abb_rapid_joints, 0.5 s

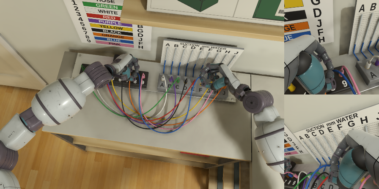R joints 113 50 -76 80 113 -35 31, 941 -180 141, -1 83 -56, 100 1 0, 0, tips 22 50 134, 28 66 137, 9 56 78. L joints 120 41 -86 84 75 -46 57, 945 102 77, 0 -47 -88, -100 -1 0, 0, tips 23 -48 134, 29 -66 136, 9 -54 87. Torso joints 292. Base. Camera 478 -10 1094, 34 6 -94, 16 -99 -1
T_ROB_R: MoveAbsJ [112.7,50.1,-76.0,79.9,113.3,-34.8,31.4], vmax, fine, tool0;
T_ROB_R: g_MoveTo 0.0;
T_ROB_R: Set_thumb [21.6,50.1,134.2];
T_ROB_R: Set_index [27.6,66.3,136.6];
T_ROB_R: Set_middle [8.9,56.5,77.8];
T_ROB_L: MoveAbsJ [120.1,41.0,-86.0,83.7,75.1,-45.8,57.4], vmax, fine, tool0;
T_ROB_L: g_MoveTo 0.0;
T_ROB_L: Set_thumb [22.5,-47.9,133.7];
T_ROB_L: Set_index [28.6,-66.0,135.5];
T_ROB_L: Set_middle [9.1,-54.5,87.2];
Set_torso [292.1];
Set_base [0.0,0.0,0.0];

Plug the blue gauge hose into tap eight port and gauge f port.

T_ROB_R: MoveAbsJ [112.8,49.9,-76.0,79.7,113.3,-34.9,31.4], vmax, fine, tool0;
T_ROB_R: g_MoveTo 0.1;
T_ROB_R: Set_thumb [25.8,62.0,127.3];
T_ROB_R: Set_index [29.6,55.4,130.1];
T_ROB_R: Set_middle [8.9,56.4,77.6];
T_ROB_L: MoveAbsJ [119.6,40.8,-86.1,83.0,75.2,-45.6,56.8], vmax, fine, tool0;
T_ROB_L: g_MoveTo 0.2;
T_ROB_L: Set_thumb [25.7,-60.1,128.7];
T_ROB_L: Set_index [29.9,-56.0,130.6];
T_ROB_L: Set_middle [9.1,-54.6,86.0];
